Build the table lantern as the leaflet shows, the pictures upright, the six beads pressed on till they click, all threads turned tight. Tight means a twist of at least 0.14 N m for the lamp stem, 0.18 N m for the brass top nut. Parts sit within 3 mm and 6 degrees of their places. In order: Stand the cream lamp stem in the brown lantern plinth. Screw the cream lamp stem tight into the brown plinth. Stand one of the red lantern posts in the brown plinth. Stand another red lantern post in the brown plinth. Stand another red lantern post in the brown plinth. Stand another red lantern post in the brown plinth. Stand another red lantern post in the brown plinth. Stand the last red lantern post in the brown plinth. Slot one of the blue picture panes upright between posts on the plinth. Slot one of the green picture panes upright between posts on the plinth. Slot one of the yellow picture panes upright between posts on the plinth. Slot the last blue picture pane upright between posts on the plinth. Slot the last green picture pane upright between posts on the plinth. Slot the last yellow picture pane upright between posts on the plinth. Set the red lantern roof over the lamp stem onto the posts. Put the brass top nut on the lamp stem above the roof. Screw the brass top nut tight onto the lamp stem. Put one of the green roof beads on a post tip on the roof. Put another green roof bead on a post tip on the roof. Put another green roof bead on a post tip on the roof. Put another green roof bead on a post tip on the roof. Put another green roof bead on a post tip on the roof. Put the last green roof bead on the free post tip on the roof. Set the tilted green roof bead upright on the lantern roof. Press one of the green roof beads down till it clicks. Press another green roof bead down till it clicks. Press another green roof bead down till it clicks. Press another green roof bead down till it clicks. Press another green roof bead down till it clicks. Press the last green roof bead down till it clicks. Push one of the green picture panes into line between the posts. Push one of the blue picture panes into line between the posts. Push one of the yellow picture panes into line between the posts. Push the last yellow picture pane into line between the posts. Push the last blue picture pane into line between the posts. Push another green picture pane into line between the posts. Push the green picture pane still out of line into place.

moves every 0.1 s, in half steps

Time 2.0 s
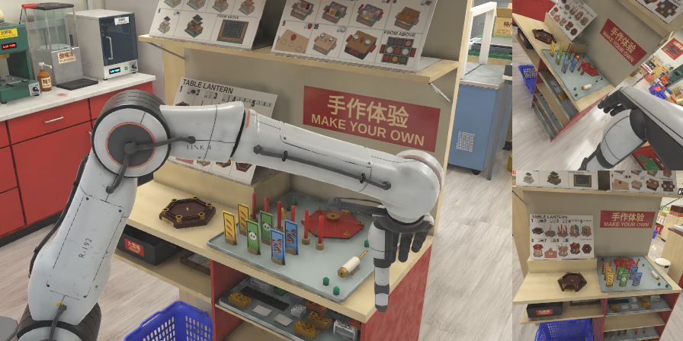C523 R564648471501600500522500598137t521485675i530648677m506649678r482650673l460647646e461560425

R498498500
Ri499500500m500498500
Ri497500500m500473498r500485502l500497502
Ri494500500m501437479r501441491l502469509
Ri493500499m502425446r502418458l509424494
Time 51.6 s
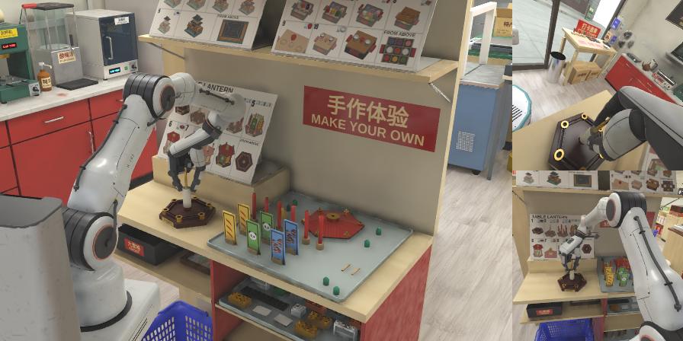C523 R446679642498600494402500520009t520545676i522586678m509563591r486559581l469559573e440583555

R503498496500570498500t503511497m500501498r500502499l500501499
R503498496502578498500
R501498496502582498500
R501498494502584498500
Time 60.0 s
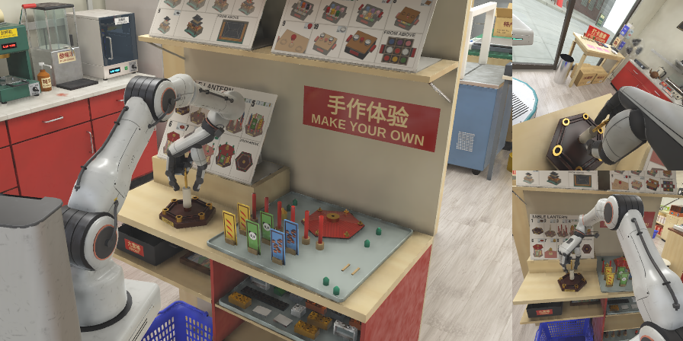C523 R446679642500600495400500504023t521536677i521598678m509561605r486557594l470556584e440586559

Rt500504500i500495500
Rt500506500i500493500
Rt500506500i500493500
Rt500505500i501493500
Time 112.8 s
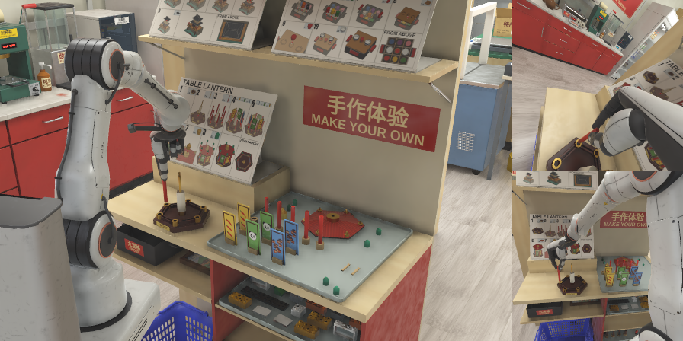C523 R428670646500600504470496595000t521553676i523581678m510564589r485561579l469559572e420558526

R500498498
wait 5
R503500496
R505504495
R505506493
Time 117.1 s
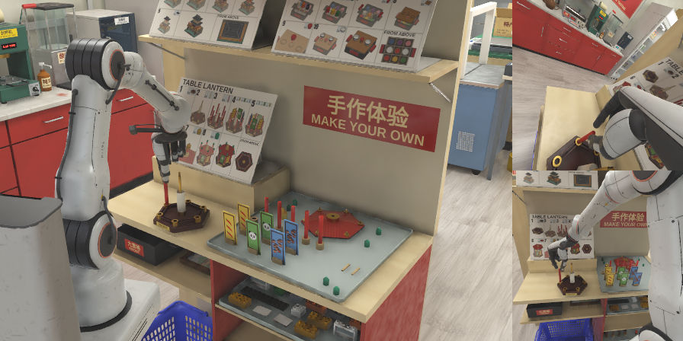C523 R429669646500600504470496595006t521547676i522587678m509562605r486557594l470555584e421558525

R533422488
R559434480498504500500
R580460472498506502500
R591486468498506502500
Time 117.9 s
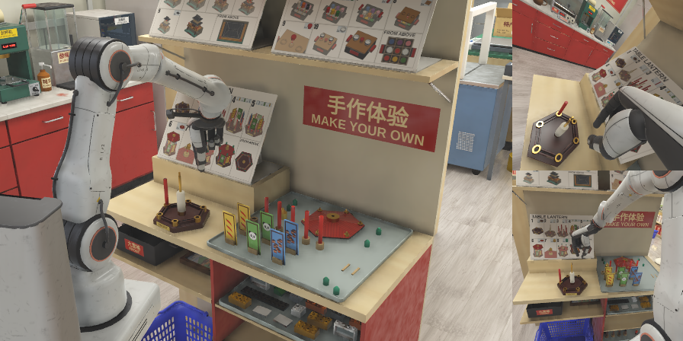C523 R462657635499600503477497597006t521547676i522587678m509562605r486557594l470555584e427557519

R594512467496506499500
R596512467496506497500
R593512469498506498500
R594512467498506498500
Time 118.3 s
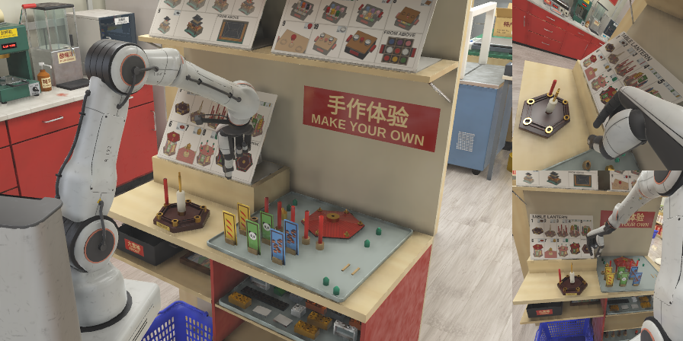C523 R482660628500600502481498598006t521547676i522587678m509562605r486557594l470555584e434559521

R594512467498506500500
R594510467498506500500
R585514469498506498500
R570518474
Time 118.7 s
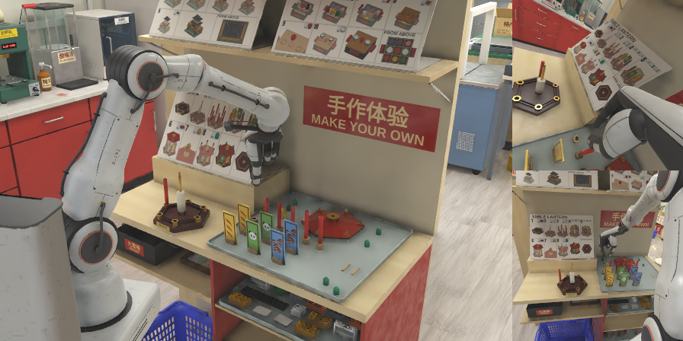C523 R503663621499600501486499599006t521547676i522587678m509562605r486557594l470555584e443563523

R544524482500502498500
R520528492
R503524496
R498512498
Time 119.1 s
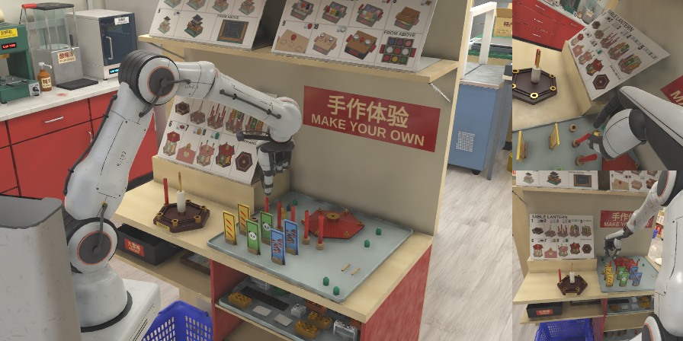C523 R509669619500600501486499599006t521547676i522587678m509562605r486557594l470555584e447565525

R498502498
hold
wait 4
R498498500
hold
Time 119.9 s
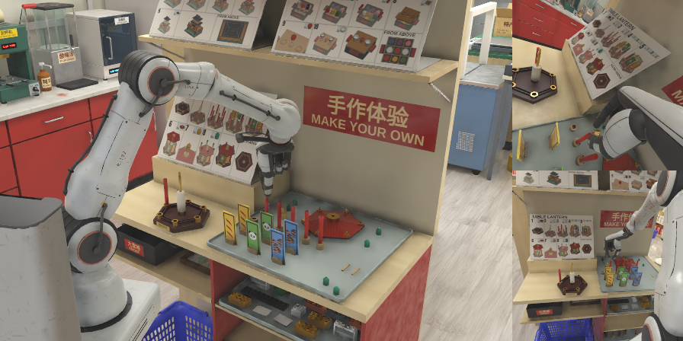C523 R509670619500600501486499599006t521547676i522587678m509562605r486557594l470555584e447565525

hold
R498500498
R498516500
R498532500
R498538500
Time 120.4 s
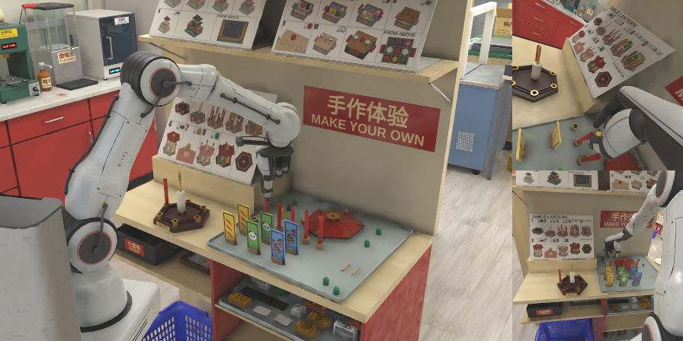C523 R509674619500600500486500599006t521547676i522587678m509562605r486557594l470555584e448566526

R498534500
R498522498
R498506498
R498496498500502500500
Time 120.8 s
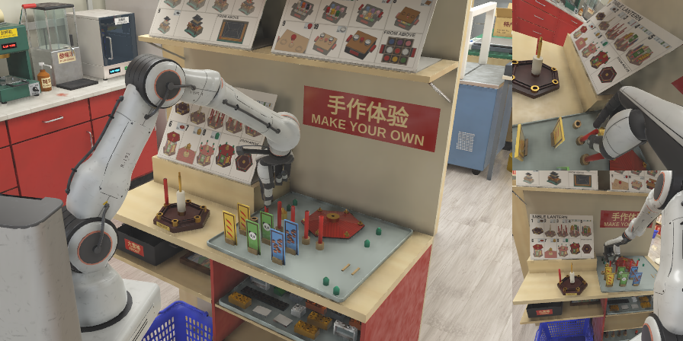C523 R510679619500600500486500599006t521547676i522587678m509562605r486557594l470555584e450567527

Rt500502500i500498500
Rt500504500i500495500
Rt500504500
Rt500504500i500495500
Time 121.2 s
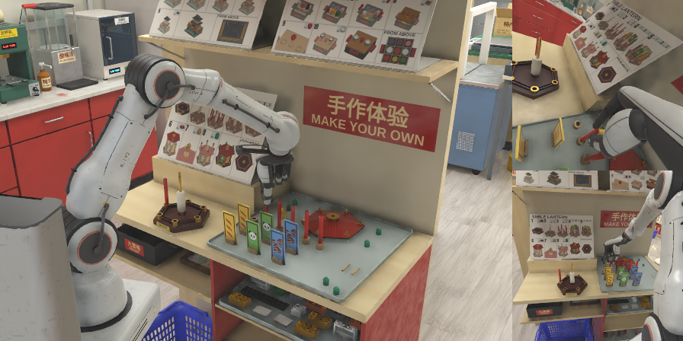C523 R509679619500600500487500599001t521550676i522583678m509562605r486557594l470555584e450567527

Rt500504500i500495500
Rt501500500i500499500
Rt501504498i501496498m500500498r500500498l500500499
Rt501508497i501492497m500499495r500500496l501500496
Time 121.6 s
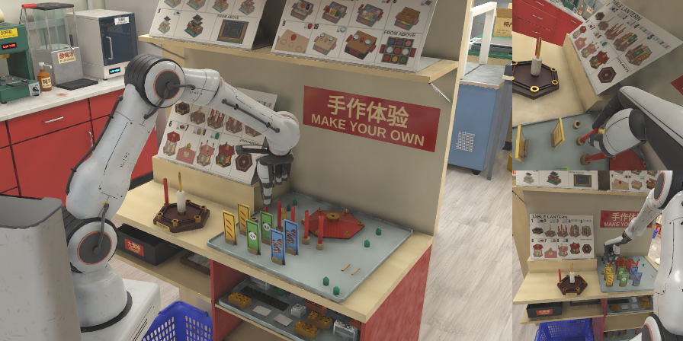C523 R509678619500600500487500599000t522551676i523581678m509562605r486557594l470555584e450567527

R498496498t501509497i502491497r500500496
R498480498m500500495r500500496l501501496
R498464498t500509498m500500495r500500496l501501496
R498456498m500500496r500501496
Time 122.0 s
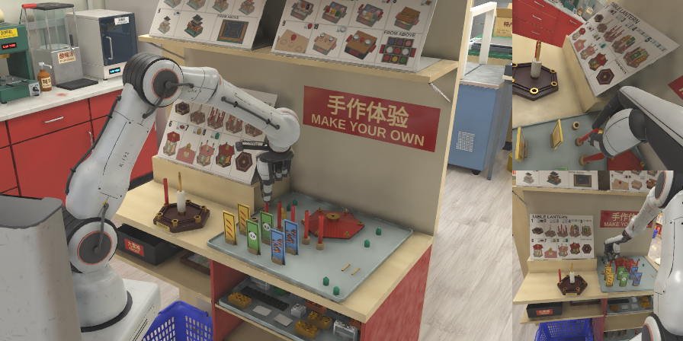C523 R509675619500600501487500599000t522552676i523580678m509562598r486557588l470556579e449566526

R498460498m500500496r500501496l500501497
R500474500m500500496r500501496l500501497
Rm500500496r500501496l500501497
Rt501508497m500501496r499501496l500501497
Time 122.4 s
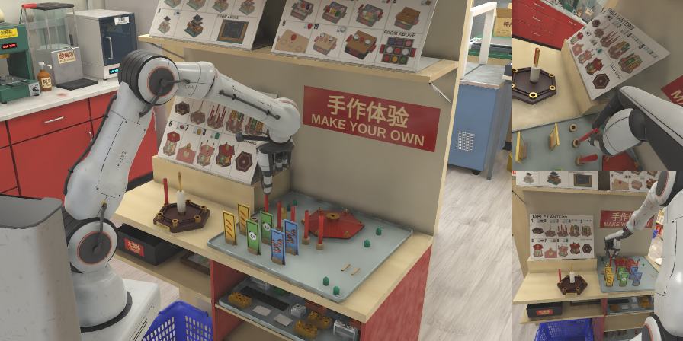C523 R509669619500600500487500599000t521552676i523580678m509562593r486558583l470558575e447565525

hold
R496498497m500502498r499502498l500501499
R492490500500498500500
R482484507500496500500
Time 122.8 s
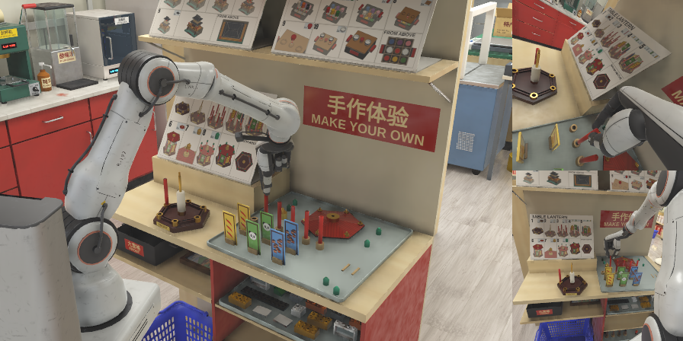C523 R509669619500600500487500599000t521552676i524580678m510564590r485560580l469559572e447565525

R460486519500494500500t501508498m500500499r500502499
R438494529500490500500
R422498536502488500500
R413496541502488500500
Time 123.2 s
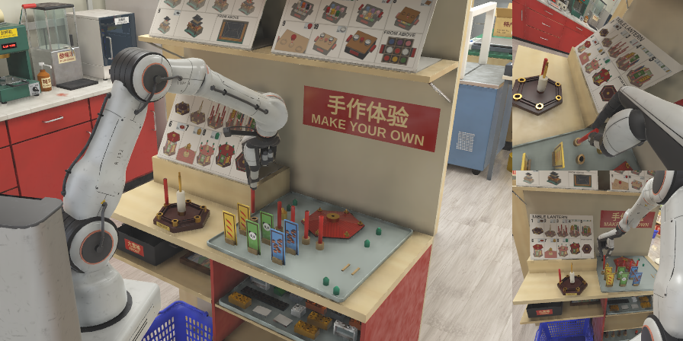C523 R497667626500600501480499598000t522552676i524580678m510564589r486561579l469559572e443564526

R406498543502486500500
R408498544502486500500
R410498544502486500500
R411496542502486500500
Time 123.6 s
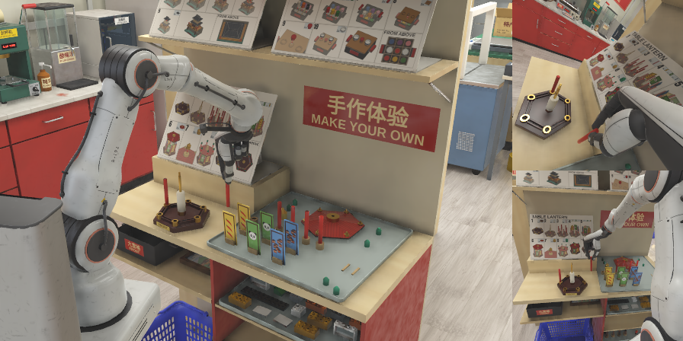C523 R477667636500600501470499595000t522552676i524580678m510564589r486561579l469559572e437563528

R408496544504486501500
R411496542504486503500
R413496541502486502500
R417498539502488500500
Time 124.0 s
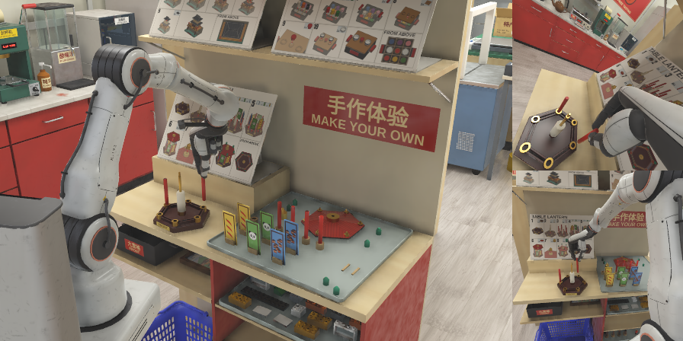C523 R457667646500600502459498591000t522552676i524580678m510564589r486561579l469559572e432563532

R431498534504490501500
R449500525504492503500
R473506511502496502500
R489514502502498502500
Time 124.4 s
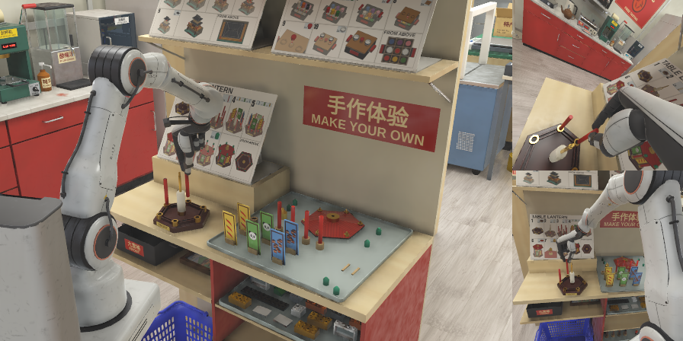C523 R445668652500600503454498589000t522552676i524580678m510564589r486561579l469559572e429564535

R500512498
R502506498
hold
hold
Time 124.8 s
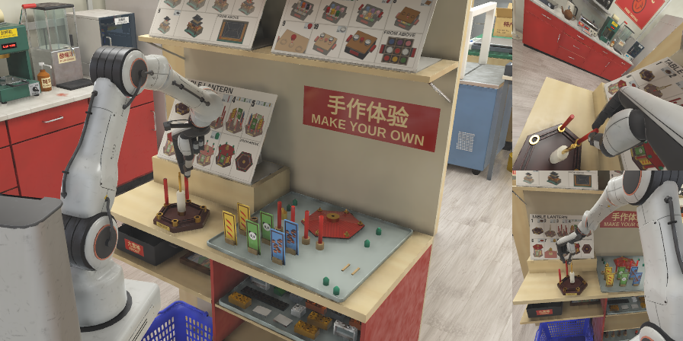C523 R445670652499600503454496589000t522552676i524580678m510564589r486561579l469559572e430565536

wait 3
R502500498
hold
R502498498
Rt502508498
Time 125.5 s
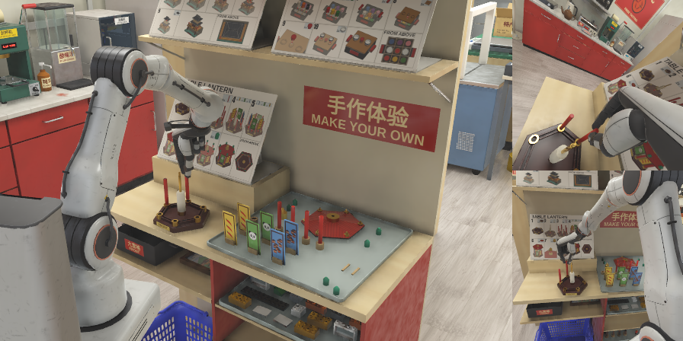C523 R445670652499600503454496589000t522552676i524580678m510564589r486561579l469559572e430565536

hold
hold
hold
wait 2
R501500496
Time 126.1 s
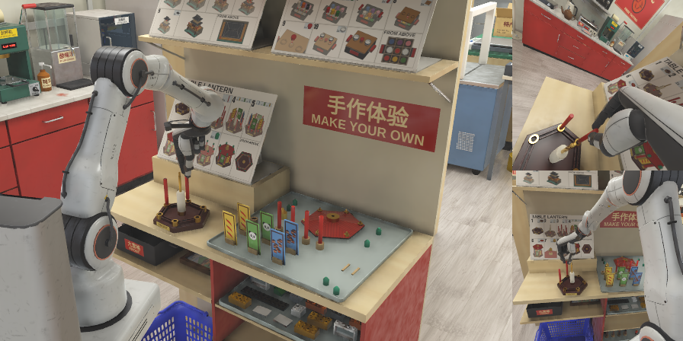C523 R445670652499600503454496589000t522552676i524580678m510564589r486561579l469559572e430565536

R501504496
R500508498
R500510498
R498508498
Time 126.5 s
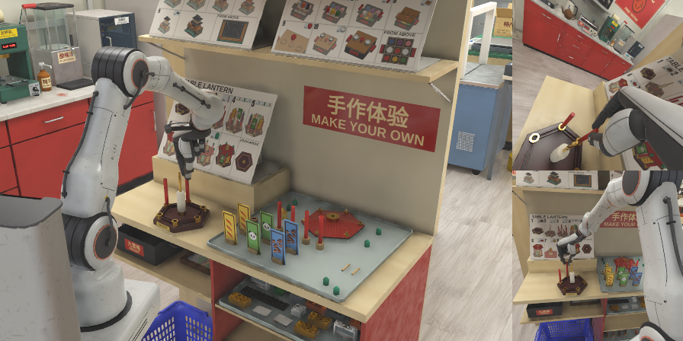C523 R445672652499600503454497589000t522552676i524580678m510564589r486561579l469559572e430565537

R498508498
R500508498
R500508498
R500508498
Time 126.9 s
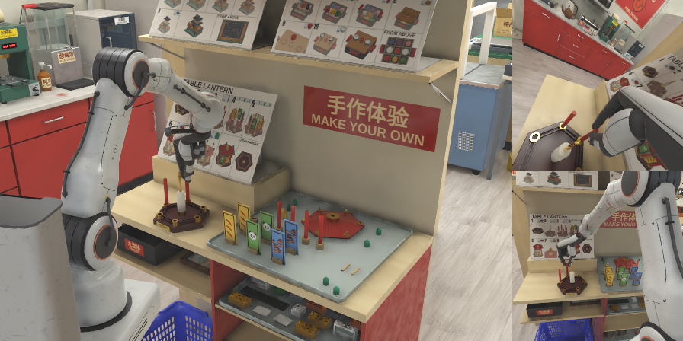C523 R445674652499600503454496589000t522552676i524580678m510564589r486561579l469559572e430566538

R500508498
R500506498
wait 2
Rt500504499i500496499
Rt500499500i500499500
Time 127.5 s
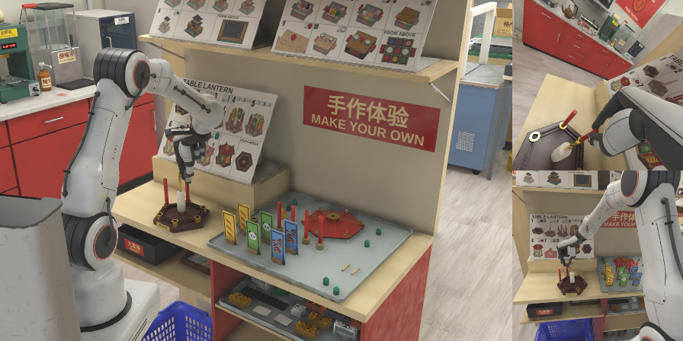C523 R445675652499600504454496589000t522552676i523580678m510564589r486561579l469559572e431566538

Ri500501500
Rt500499500i500502500
Rt500498500i500503500
Rt501497500i500503500
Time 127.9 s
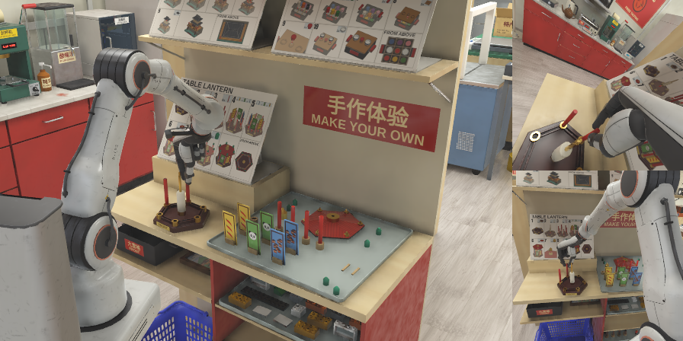C523 R445676652499600503454496589002t522550676i523583678m510564589r486561579l469559572e431566538

Rt500497500i499503500m500500503r500499502l500499502
Ri499503500m500499507r500498506l501498505
Rt499499500m500496508r500495507l500499504
Rm499499509r500498508l501498507
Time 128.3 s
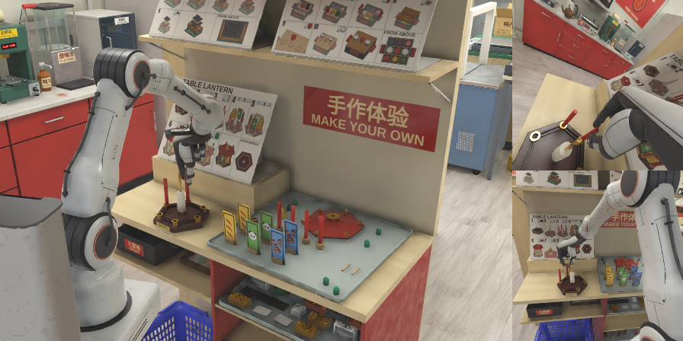C523 R445676652499600503454496589006t522547676i523586678m510562596r486558585l469557577e431566538

Rm499501506r500499506
Rm499502505r500501505l501499505
Rt500499500m500500503r500500503
Rm500500503r500500502l501500502
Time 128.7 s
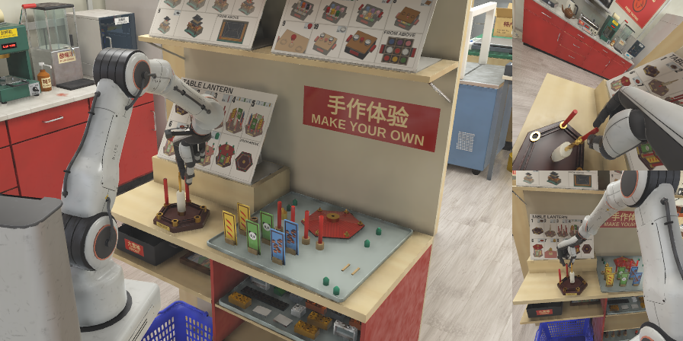C523 R445676652499600503454496589007t522547676i523587678m509562603r486557592l470556583e431566538

Rm500500502
Rm500500502r500500501l500500501
hold
R499488496
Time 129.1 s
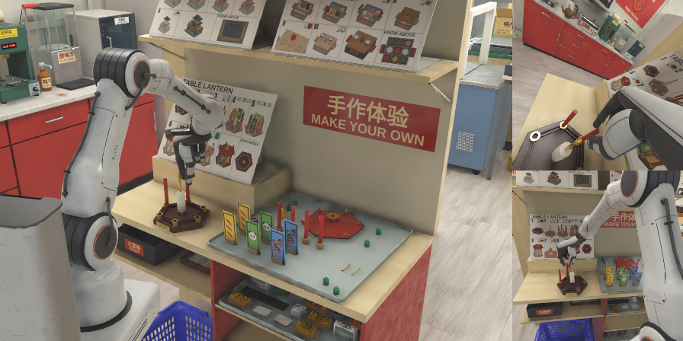C523 R445676652499600503454496589007t522546676i523587678m509562605r486557594l470556584e431566538

R499468496
R507446495t500501500
R518432491500502500500
R539442477500506500500
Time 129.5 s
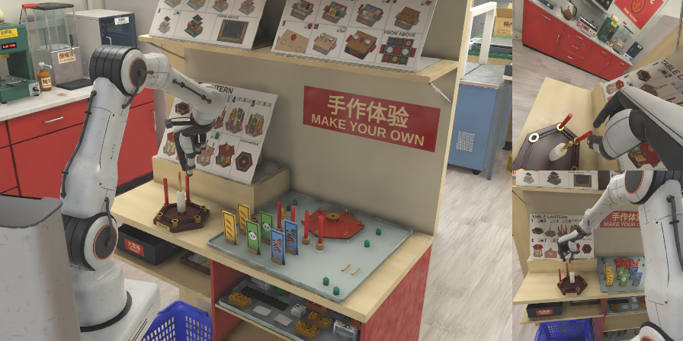C523 R447666651499600504454496589006t522547676i523587678m509562606r486557594l469556584e430563534

R566468462498508500500
R587494451498512500500
R593506448498512500500
R594508446498512500500
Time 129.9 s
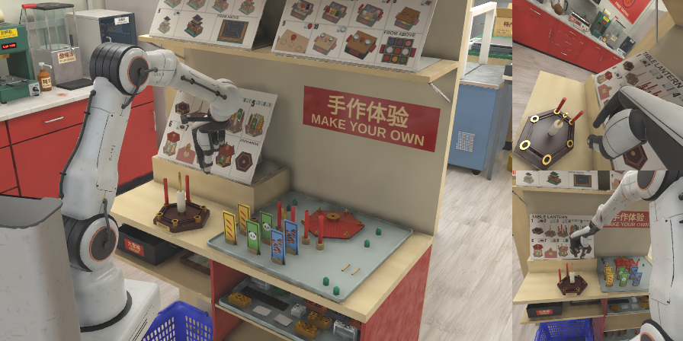C523 R464662642499600503462497592006t522547676i523587678m509562606r486557594l469556584e433562529

R595508447498514500500
R593508448496514499500
R594508446496512499500
R594508446498512500500
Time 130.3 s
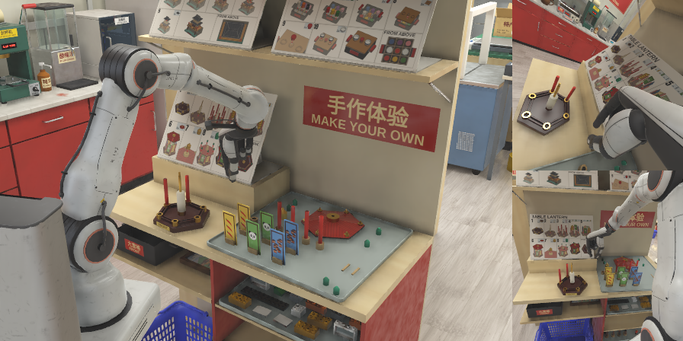C523 R485664630499600502471498596006t522547676i523587678m509562606r486557594l469556584e439562526

R594510446498512500500
R591508448498512498500
R593506448498514498500
R587508451496512497500
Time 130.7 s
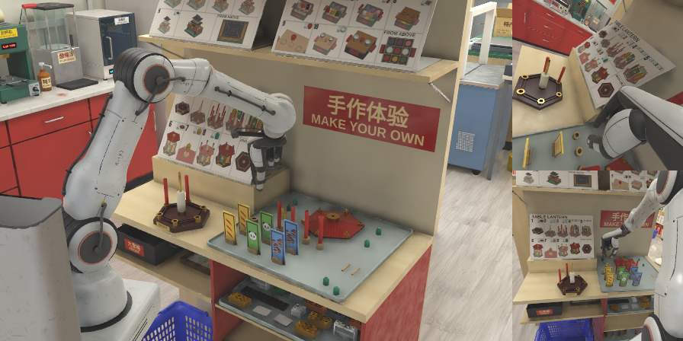C523 R506666619499600502481498598006t522547676i523587678m509562606r486557594l469556584e446564524

R575506457496510497500
R553508469498508500500
R528510483
R510510492498502498500
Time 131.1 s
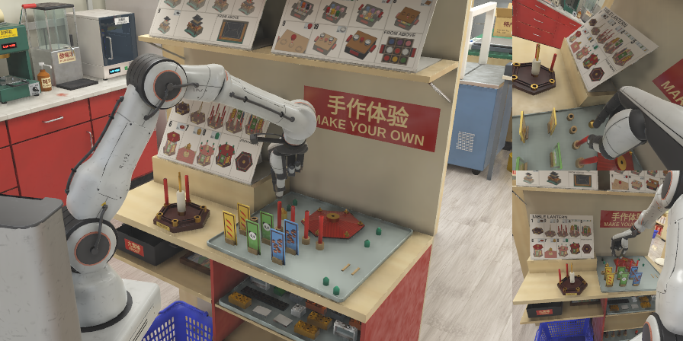C523 R519669612499600501486499599006t522547676i523587678m509562606r486557594l469556584e452567523

R502506498
hold
hold
R498498498
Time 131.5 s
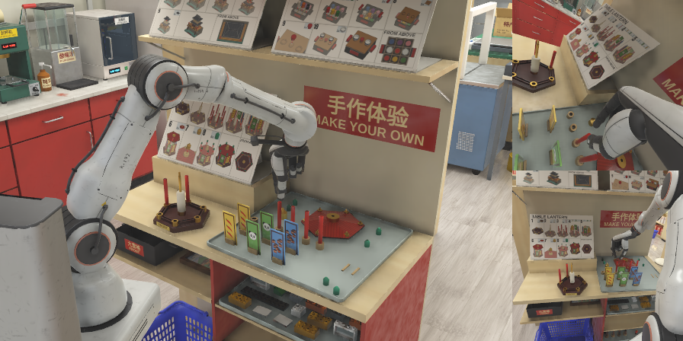C523 R519670612500600500487500599006t522547676i523587678m509562606r486557594l469556584e452567523

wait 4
R496498499
hold
hold
hold
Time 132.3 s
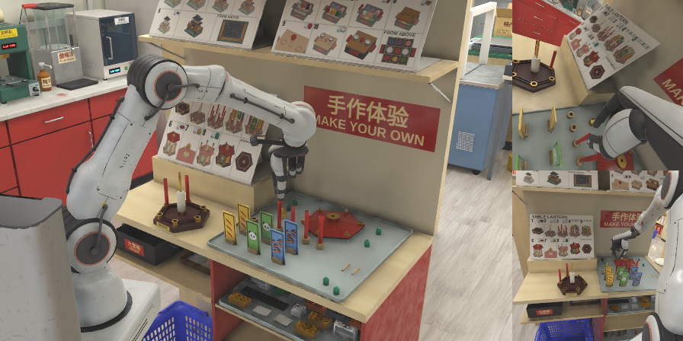C523 R519670612500600500487500599006t522547676i523587678m509562606r486557594l469556584e452567523

R496514497
R496532497
R496540499
R498534500
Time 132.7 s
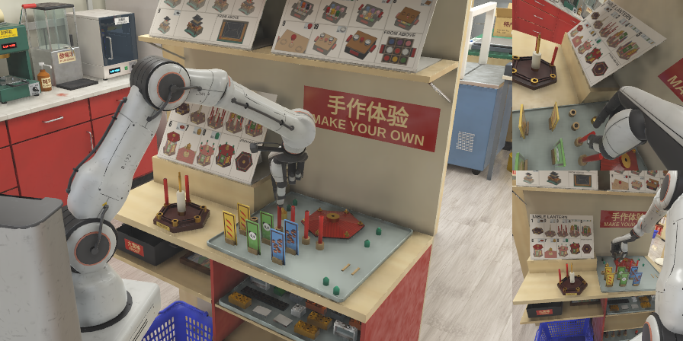C523 R519676612500600500487500599006t522547676i523587678m509562606r486557594l469556584e453568525

R498520498
hold
hold
Rt500502500i500497500
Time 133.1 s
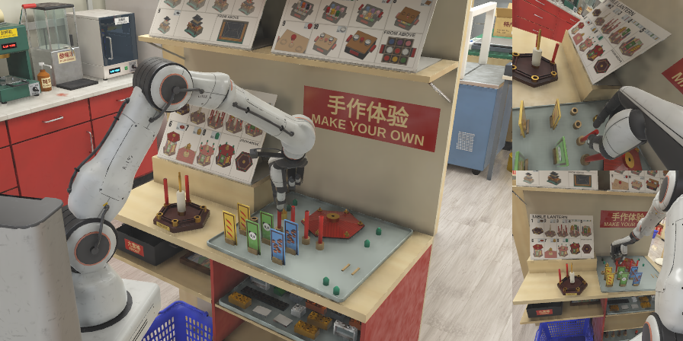C523 R519678612500600500487500599006t522547676i523587678m509562606r486557594l469556584e454569525

Rt500504500i500495500
Ri500495500
Rt499504500i500494500
Rt500503500i501494500
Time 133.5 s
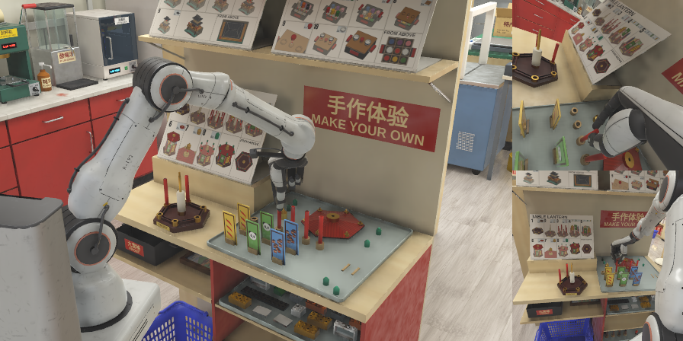C523 R519678612500600500487500599000t521551676i522581679m509562606r486557594l469556584e454569525

Rt500501500i500498499
Rt501505498i501495497m500500498r500500498l501500499
Rt501509497i501492497m500499495r500500496l501501496
R498496498t501509497i501492497r500500496
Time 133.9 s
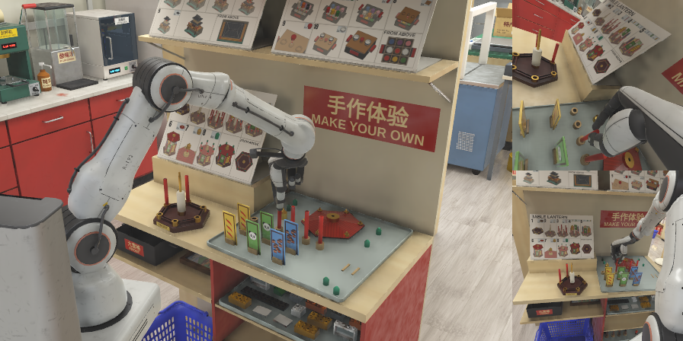C523 R519678612500600500487500599000t522552676i523579678m509562603r486557592l470556583e454569525

R498480498i502491497m500500495r500500496l501501496
R498464500m500500495r500500496l501501497
R498456500t501509498i501492498m500500496r500501496l500501497
R498460500m500500496r500501496l500501497
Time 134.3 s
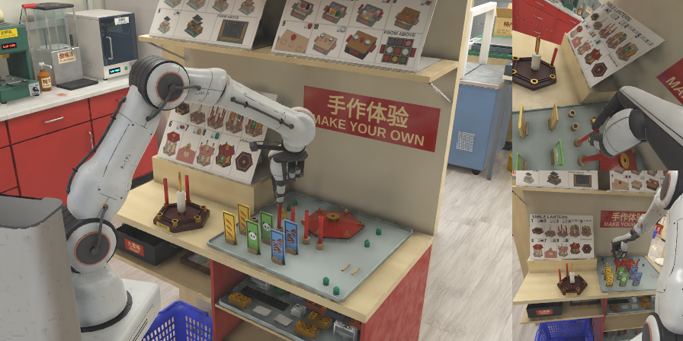C523 R519672612500600500487500599000t522552676i523579678m509562597r486557587l470557578e452567524

R498476498m500500496r500501496l500501497
Rm500500496r500501496l500501497
Rm500500496r499501496l500501497
hold
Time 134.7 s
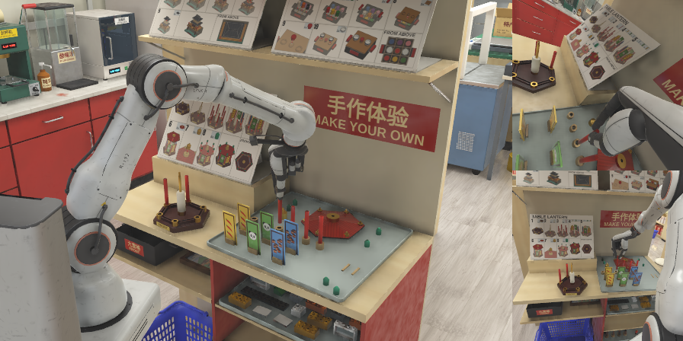C523 R519669612500600500487500599000t522552676i523579678m509562592r486559581l469559574e451567523

R498494498m500501497r499502498
R496478499
R492456500
R475436501500496500500
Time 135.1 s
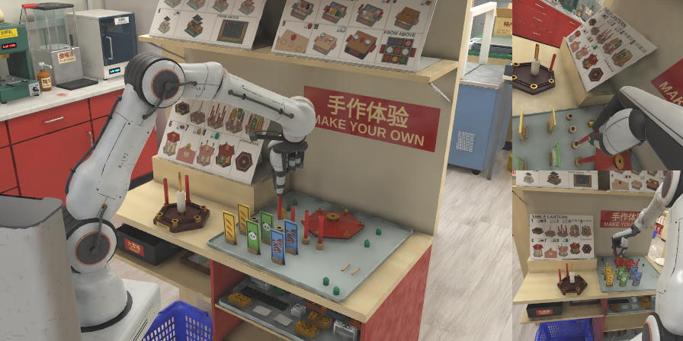C523 R518665612500600500487500599000t522552676i523579678m509563589r485560580l469559573e450566522

R454428506502492500500
R427446511502488500500
R406474515500484502500
R395494517500484502500
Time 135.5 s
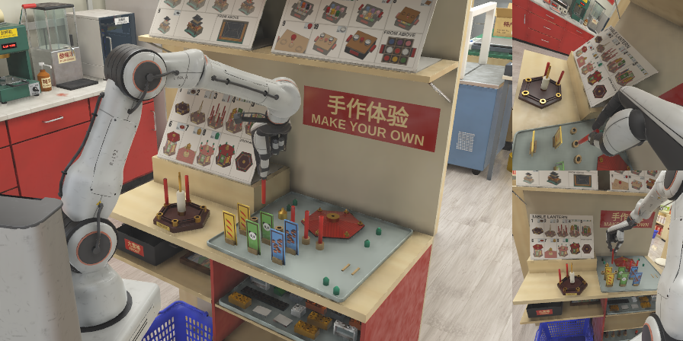C523 R504654615500600501478499598000t522552676i523579678m509563589r485560580l469559573e441561519

R393504519502484502500
R393506517502482502500
R391508516502482502500
R393506517502482502500
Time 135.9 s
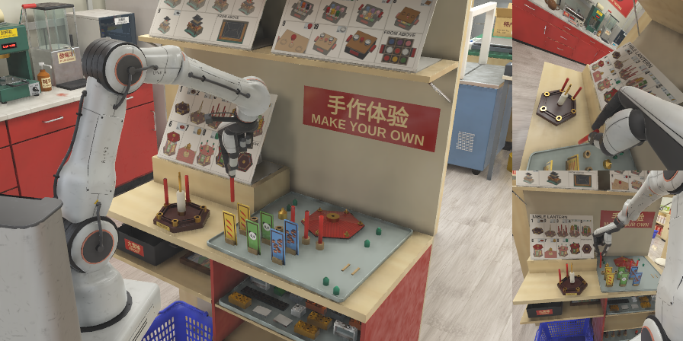C523 R480655619500600502466498594000t522552676i523579678m509563589r485560580l469559573e432557516

R395506517502482502500
R397506517502484502500
R395508517504484503500
R393508517504482503500
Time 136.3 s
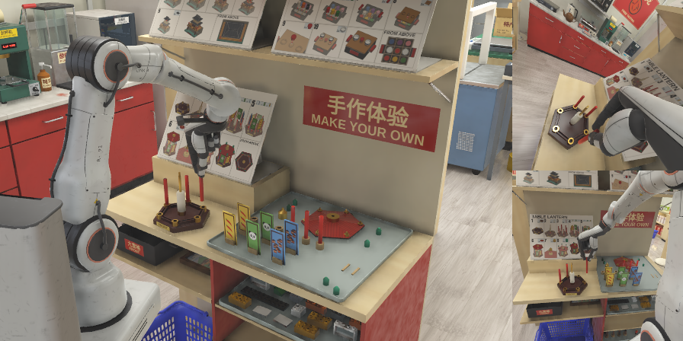C523 R457657623499600503454497589000t522552676i523579678m509563589r485560580l469559573e425556514

R395506517502482502500
R395506517502484502500
R401510516502484502500
R416528513502486502500
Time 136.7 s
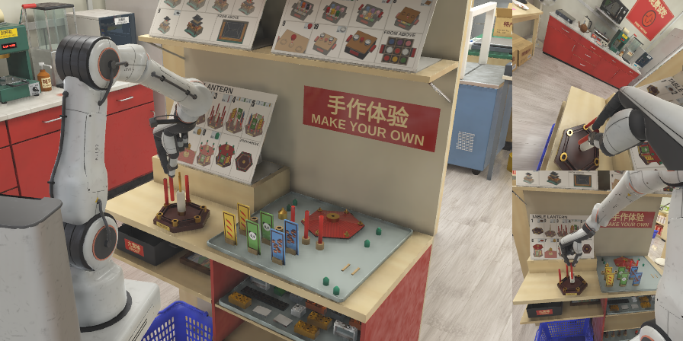C523 R434659627499600503443497582000t522552676i523579678m509563589r485560580l469559573e421555514

R439546509504490503500
R469548504
R492538499
R500522498
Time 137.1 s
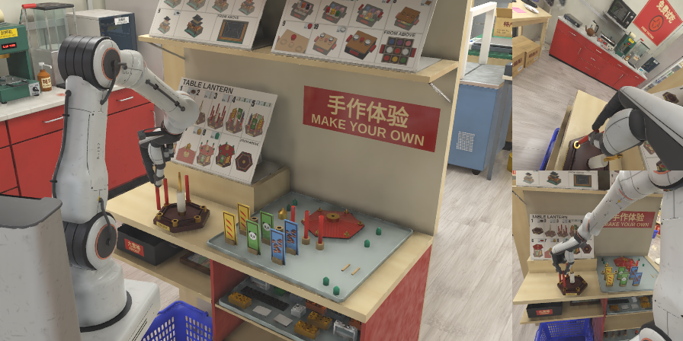C523 R425669629498600504439495579000t522552676i523579678m509563589r485560580l469559573e421556518

R502510498
hold
hold
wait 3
R501498496
